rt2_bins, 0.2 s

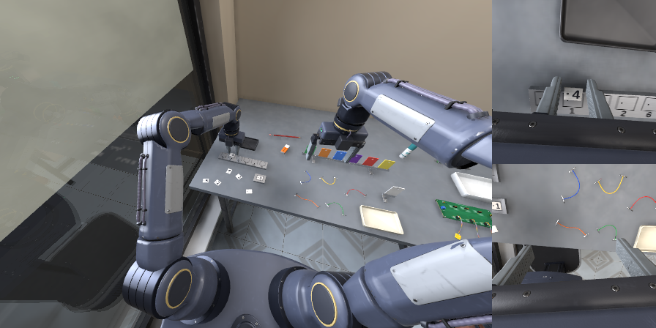R 428 -221 1021, 0 0 -100, 0 -100 0, 110. L 608 125 821, 0 0 -100, -21 -98 0, 33. Camera 49 7 1428, 62 6 -78, 10 -100 0

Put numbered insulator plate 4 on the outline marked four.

0 128 128 128 128 128 128 0 128 128 127 128 128 128 205
